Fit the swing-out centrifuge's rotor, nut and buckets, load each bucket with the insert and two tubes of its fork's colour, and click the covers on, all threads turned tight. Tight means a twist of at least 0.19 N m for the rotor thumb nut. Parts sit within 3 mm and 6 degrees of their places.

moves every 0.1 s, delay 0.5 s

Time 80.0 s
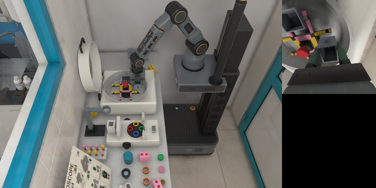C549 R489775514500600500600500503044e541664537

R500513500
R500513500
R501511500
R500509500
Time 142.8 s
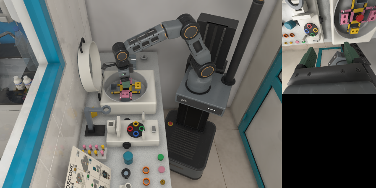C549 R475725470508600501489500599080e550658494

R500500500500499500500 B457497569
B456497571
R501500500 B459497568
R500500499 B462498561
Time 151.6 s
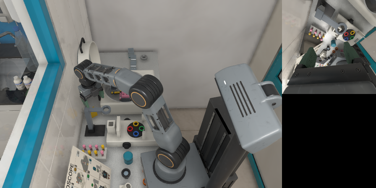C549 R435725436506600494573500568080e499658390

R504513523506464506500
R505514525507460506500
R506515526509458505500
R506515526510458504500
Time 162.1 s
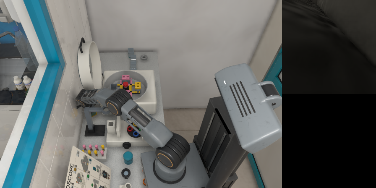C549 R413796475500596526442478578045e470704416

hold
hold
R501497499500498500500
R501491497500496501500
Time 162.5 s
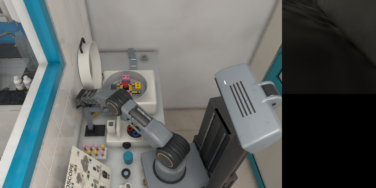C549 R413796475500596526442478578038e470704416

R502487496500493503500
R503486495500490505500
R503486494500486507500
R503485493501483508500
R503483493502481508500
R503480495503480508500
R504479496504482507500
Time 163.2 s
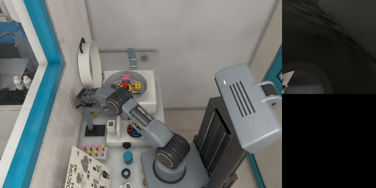C549 R414792473495596526437477574038e472697415

R505478496504484505500
R506478497503486503500
R507477497503487502500
R508477497503490501500
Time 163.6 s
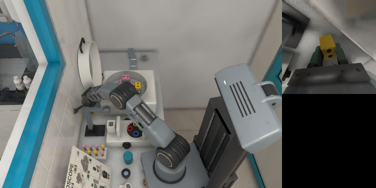C549 R415785471477594525423467555038e478686413

R510477496503492500500
R513478496502495499500
R515479496501498497500
R517480496501501496500
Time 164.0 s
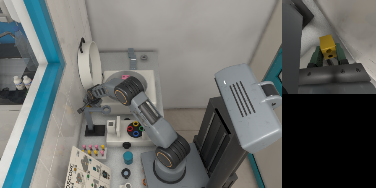C549 R417776469465591523416459534038e484678411

R519481497500504496500
R522482499499507497500
R524483501498510496500
R524484505497513496500
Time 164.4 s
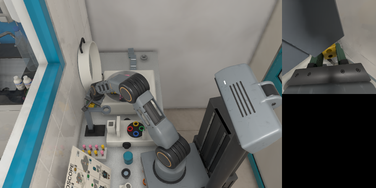C549 R422766467463590523412458524038e490671407

R524486508497515496500
R521489510497515496500
R517490509498514496500
R511493507498510497500
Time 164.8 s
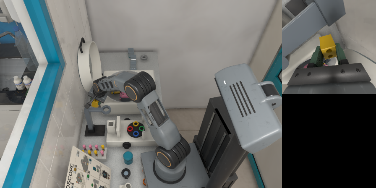C549 R432758466471592525413464532038e495665403

R507495504499506499500
R504498502500503499500
hold
R500500500500500500500
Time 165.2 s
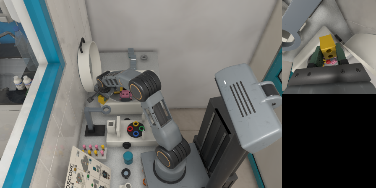C549 R441753469480595526419469550038e499663402

hold
hold
R500501508500496499500
R501504518500492498500
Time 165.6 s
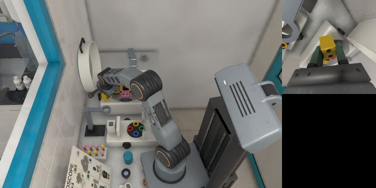C549 R444751471485595526423472557038e499662402

R503507530500487497500
R503508539500482497500
R504510548500478496500
R505512553500475496500
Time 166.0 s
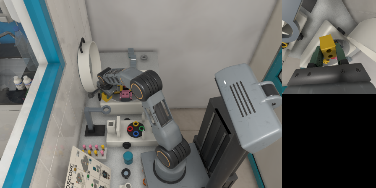C549 R444751471485595526422472557038e499663403

R505514553501475496500
R505516549501477497500
R504518538501482498500
R503519527501487498500
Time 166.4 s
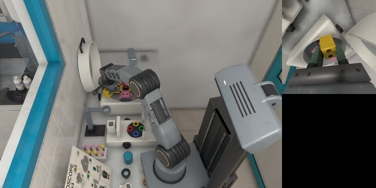C549 R445754485484596522411476538038e497671414

R501516515501493499500
R500512506500497500500
R500507502
hold
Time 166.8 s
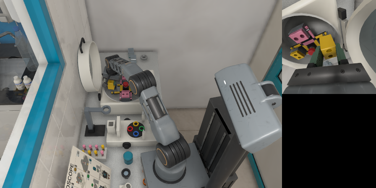C549 R447761506482597516402481505038e496689429

hold
hold
R499502499501500500500
R499506498
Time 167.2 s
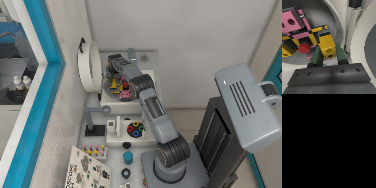C549 R448767512482597515402482496038e495696433

R499508498
R500509499
R500513500
R500516500
R500516500
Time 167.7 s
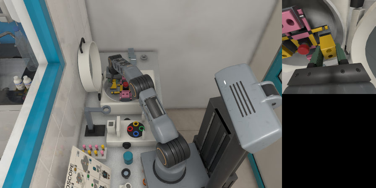C549 R448768512482597516402482495038e495696432

R500513500
R500511500
R500508500
R500504500
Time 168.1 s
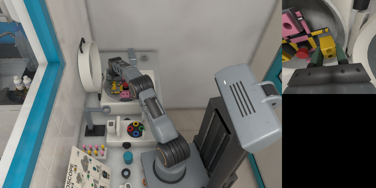C549 R448773512482597516402482496038e494698433

hold
hold
R500500500500500500513
hold
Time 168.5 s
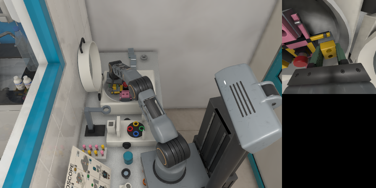C549 R448779512482597516402482496038e494701434

hold
hold
hold
hold
hold
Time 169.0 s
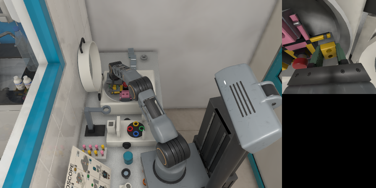C549 R448779512482597516402482496038e494701434

hold
hold
R500491500
R500480500
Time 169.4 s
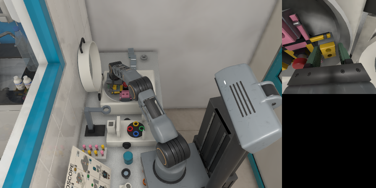C549 R448779512482597516402482496051e494701434

R500465500
R500455500
R500447500
R500445500
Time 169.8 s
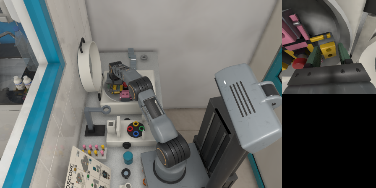C549 R448778512482597516402482496051e494700434

R500452500
R499461500
R499473500
R500483500
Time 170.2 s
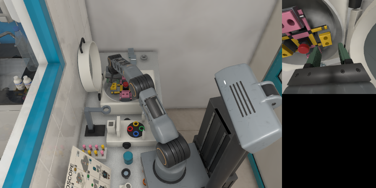C549 R448760512482597516402482495051e496693431

R500492500
hold
R500500500
hold
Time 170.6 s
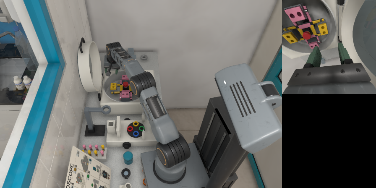C549 R448743512482597516402482495051e496689429

hold
B495500501
B486500504
B475500507
B465500509
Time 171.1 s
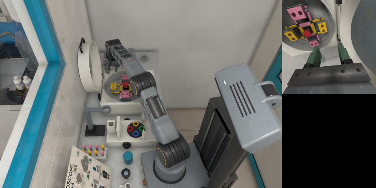C549 R448741512482597516402482495051e496689429

B457500511
B449499514
B442499516
B437499516
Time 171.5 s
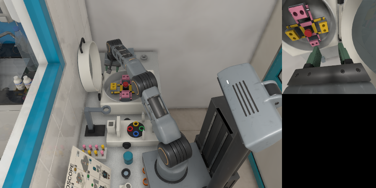C549 R451741512482597515402482494051e501689430

B434499515
B431499517
B430499518
B431499518
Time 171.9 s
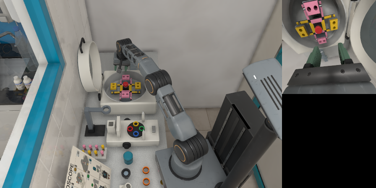C549 R466741513481597515402482490051e519689433

R499500500 B434499517
B438499516
B443499514
B450499512
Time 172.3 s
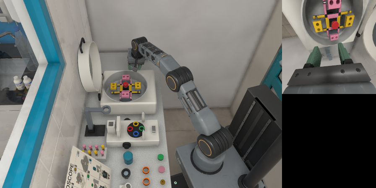C549 R488741516480597514403482486051e545689439

B458499510
B467500508
B477500505
B487500503
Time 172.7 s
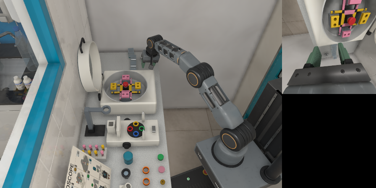C549 R507741520480597513403482481051e567689445

B497500500
B503500493
B507500482
B511500471
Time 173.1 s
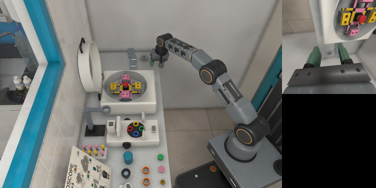C549 R518741523479597512404482479051e580689449

R501500501 B514499461
B517499453
R501500501 B520499445
B523499438
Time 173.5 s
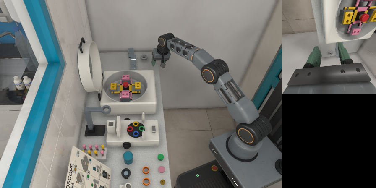C549 R520741524480597513404482480051e581689450

R500500500 B525498433
B527498427
B529498423
R500500500 B530498421
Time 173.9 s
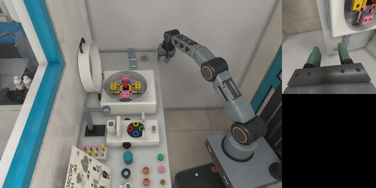C549 R533741539482597516402482496051e581689455

B530498419
B530497417
B530497418
B529497422
